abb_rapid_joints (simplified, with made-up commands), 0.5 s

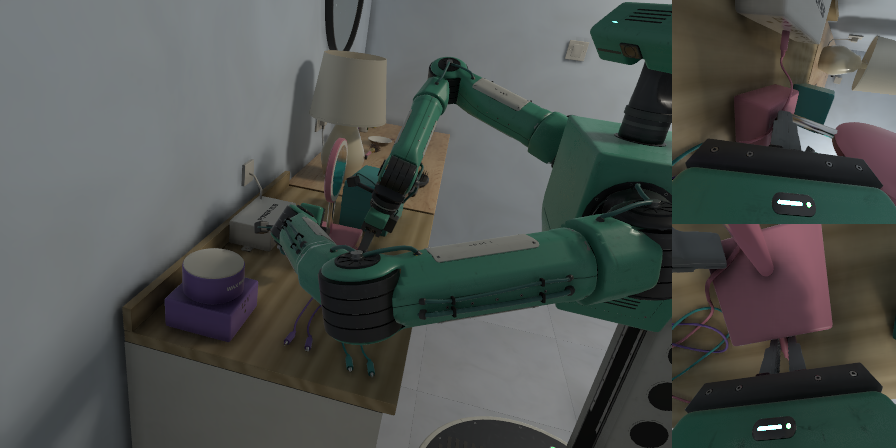R joints 107 30 -124 119 -105 61 -87, 519 -113 38, 25 0 -97, 0 -100 0, 12. L joints 78 29 -96 87 139 -31 21, 624 -67 78, 1 -90 -44, -1 -44 90, 0. Torso joints 524. Base. Camera 349 959 588, 20 -89 -41, -96 -27 12
T_ROB_R: MoveAbsJ [107.2,29.7,-123.6,119.4,-105.4,61.1,-86.8], v10, fine, tool0;
T_ROB_R: g_MoveTo 12.2;
T_ROB_L: MoveAbsJ [78.5,28.7,-95.9,87.5,138.7,-30.8,21.1], v10, fine, tool0;
T_ROB_L: g_MoveTo 0.0;
Set_torso [523.8];
Set_base [0.0,0.0,0.0];

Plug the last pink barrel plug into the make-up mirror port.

T_ROB_R: MoveAbsJ [108.9,30.4,-122.7,121.0,-103.7,62.5,-86.3], v40, fine, tool0;
T_ROB_R: g_MoveTo 26.7;
T_ROB_L: MoveAbsJ [81.3,30.4,-97.8,89.5,139.9,-30.7,22.1], v30, fine, tool0;
T_ROB_L: g_MoveTo 0.4;
Set_base [-0.1,0.0,0.0];
